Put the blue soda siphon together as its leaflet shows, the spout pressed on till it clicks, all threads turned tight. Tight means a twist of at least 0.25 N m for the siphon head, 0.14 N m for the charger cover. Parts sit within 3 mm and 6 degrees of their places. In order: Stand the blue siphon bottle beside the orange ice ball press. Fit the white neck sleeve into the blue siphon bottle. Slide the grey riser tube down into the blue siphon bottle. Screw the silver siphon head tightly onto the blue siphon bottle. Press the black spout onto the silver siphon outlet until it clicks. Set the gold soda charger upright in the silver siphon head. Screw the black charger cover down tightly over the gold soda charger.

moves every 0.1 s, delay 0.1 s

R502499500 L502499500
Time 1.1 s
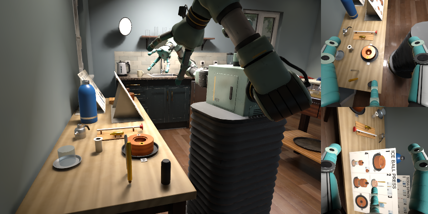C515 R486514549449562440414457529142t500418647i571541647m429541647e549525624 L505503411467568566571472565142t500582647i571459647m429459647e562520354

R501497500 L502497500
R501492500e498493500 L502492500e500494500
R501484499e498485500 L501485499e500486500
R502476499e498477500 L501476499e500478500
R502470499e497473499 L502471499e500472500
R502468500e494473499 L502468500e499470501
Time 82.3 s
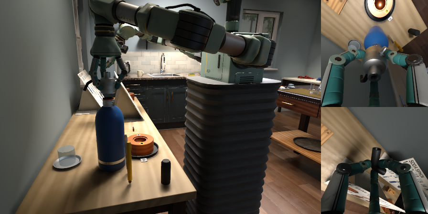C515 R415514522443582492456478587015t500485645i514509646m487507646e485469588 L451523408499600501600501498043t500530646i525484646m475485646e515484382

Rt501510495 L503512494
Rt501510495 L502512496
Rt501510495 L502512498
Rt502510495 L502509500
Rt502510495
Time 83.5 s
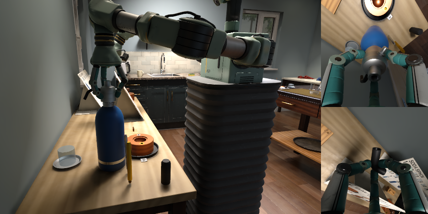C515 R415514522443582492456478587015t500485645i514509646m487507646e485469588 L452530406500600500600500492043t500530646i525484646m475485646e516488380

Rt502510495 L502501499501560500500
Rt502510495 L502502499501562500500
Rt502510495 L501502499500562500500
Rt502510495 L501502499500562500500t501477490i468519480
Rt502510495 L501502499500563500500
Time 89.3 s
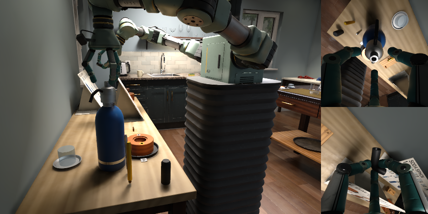C515 R415514522443582492456478587015t500485645i514509646m487507646e485469588 L451518406500600501402500482063t500540646i534480646m466480646e519467384

Rt502510495 L502499500500434500500
Rt502510495 L502499500500434500500
Rt502510495 L502499500500434500500
Rt502510495 L502499500500434499500
Rt502509495 L502499500500435499500
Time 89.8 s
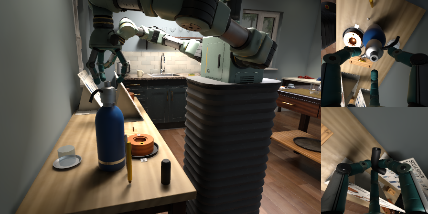C515 R415515522443582492456478587015t500485645i514509646m487507646e485469588 L451518406500600501464500407063t500540646i534480646m466480646e518471383

Rt502509495 L502499500500435499500
Rt502509495 L502499500500435500500
Rt502510495 L502499500500434500500
Rt502510496 L502499500500434500500e493513503
Rt502509496 L502500500500444499500
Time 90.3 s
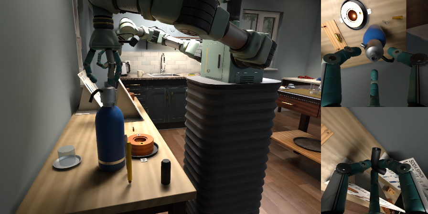C515 R415514522443582492456478587015t500485645i514509646m487507646e485469588 L452518406500600501559500419063t500540646i534480646m466480646e517474382

Rt502509495 L502504500500466499500
Rt502510495 L502511500500486500500
Rt502510495 L502522500
Rt502509495 L502528500
Rt502509496 L501527500
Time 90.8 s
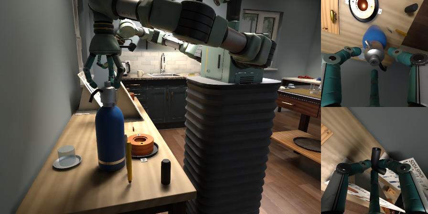C515 R415514523443582492456478587015t500485645i514509646m487507646e485469588 L452523406500600500586500449063t500540646i534480646m466480646e516479382

Rt502509496 L501519500
Rt502509496 L502510500
Rt502510495
Rt502510495
Rt502510495
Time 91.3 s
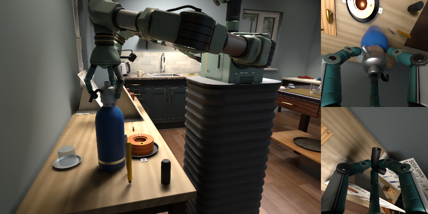C515 R415514522443582492456478587015t500485645i514509646m487507646e485469588 L452530406500600500586500449063t500540646i534480646m466480646e516485380

Rt502510495
Rt502509495 Lt500493500i494504500m506504500
Rt502509495 L501500500t500489500i490506500m510506500
Rt502509496 Lt500492500i493504500m507504500
Rt502509496 Lt500493498i491505497m509505497
Rt502509496 L501500500500501500500t500483494i479512491m520512491
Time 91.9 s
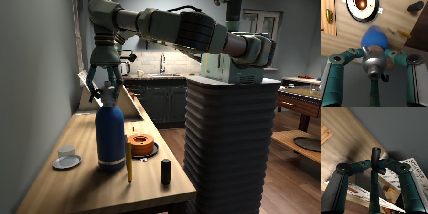C515 R415514522443582492456478587015t500485645i514509646m487507646e485469588 L452530406500600500586500449047t500532647i527484646m473484646e516485380

Rt502510496 Lt500473488i467519481m532519481
Rt502510496 Lt500471486i465520478m534520478
Rt502510495
Rt502509495 L502499500500510500500m533519479
Rt502509495 L502500500500531500500
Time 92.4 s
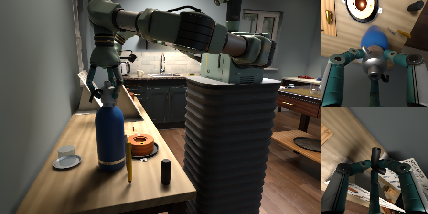C515 R415514522443582492456478587015t500485645i514509646m487507646e485469588 L451530406500600500585500448043t500530646i525485645m475486645e516485380

Rt502509495 L502500500500552501500i467521478
Rt502509496 L501501500500563501500
Rt502509496 L501501500500566501500
Rt502509496 L501502500500566500500
Rt502510495 L501502500500566500500
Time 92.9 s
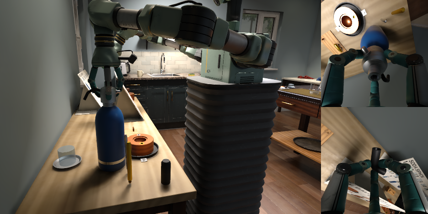C515 R415514522443582492456478587015t500485645i514509646m487507646e485469588 L452531406500600500522500402042t500530645i525485645m475486645e517482380

Rt502510495 L501502500500566500500
Rt502509495 L501502500500567500500
Rt502509496 L501502500500567500500
Rt502509496 L501502500500567500500
Rt502509496 L501502500500566500500i468522479m534518479
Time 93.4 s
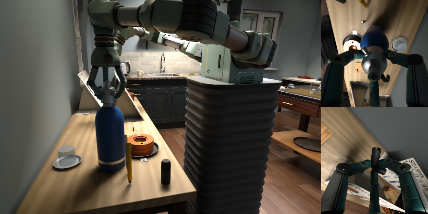C515 R415514522443582492456478587015t500485645i514509646m487507646e485469588 L452531406500600500428500430042t500529645i525485645m475486645e517477381

Rt502510495 L501502500501566501500
Rt502510495 L501502500501566500500
Rt502509495 L501502500501567500500
Rt502509496 L501502500500567500500
Rt502509496 L501502500500567501500
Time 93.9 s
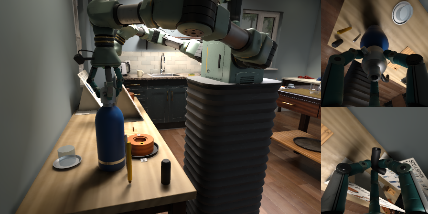C515 R415514522443582492456478587015t500485645i514509646m487507646e485469588 L452531406501600500403501524042t500529645i525485645m475485645e518474382

Rt502509496 L502502500500566501500
Rt502509495 L501502500500566500500
Rt502509495 L501502500500566500500
Rt502509495 L501502500500567500500
Rt502509496i479490487 L501502500501567500500
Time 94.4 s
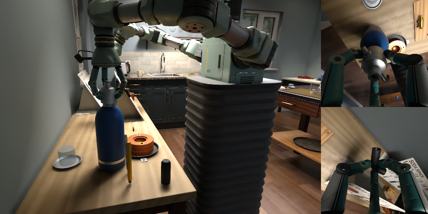C515 R415514522443582492456478587015t500485645i514509646m487507646e485469588 L452531406500600500469500595042t500529645i525485645m475486645e518471382

Rt502509496 L501502500501567500500
Rt502509496 L501502500500566500500
Rt502509496 L501502500500567500500i468523479
Rt502509496 L501502500500567500500
Rt502509496 L501502500500557500500
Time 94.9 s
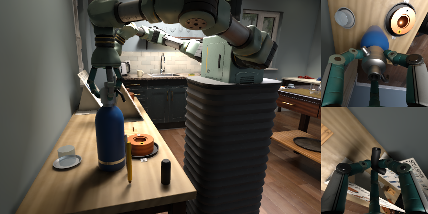C515 R415514522443582492456478587015t500485645i514509646m487507646e485469588 L452531406500600500565500576042t500530645i525485645m475486645e519469383

Rt502509496 L501501500500535500500
Rt502509496
Rt502509496
Rt502509495
Rt502509495
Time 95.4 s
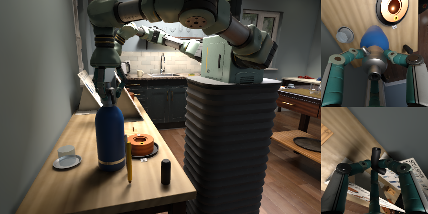C515 R415514522443582492456478587015t500485645i514509646m487507646e485469588 L452531406500600500590500544042t500530645i525485645m475486645e519469383

Rt502509496 Lt500484494i481514491m520511491
Rt502509496m517496492 L501500500t500498500i498502500m502501500
Rt502509496 L501499501t500501500i501499500m499499500
Rt502509496 L501498501t500502500i502499500m498499500
Rt502509496 L502492500t500503500i503498500m498498500
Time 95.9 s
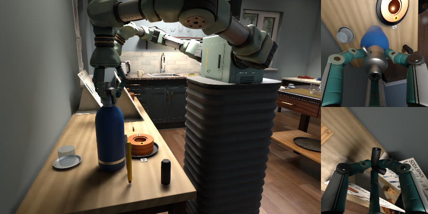C515 R415514522443582492456478587015t500485645i514509646m487507646e485469588 L451531406500600500590500544047t500532646i527484646m473485646e519468383

Rt502509496 L502479500t500506500i506497500m495496500
Rt502509496 L502468500t500507500i506497500m494496500
Rt502509496 L502465501t500504501i505497501m495497501
Rt502509496 L502472500500490500500
Rt502509496 L502484500500469500500
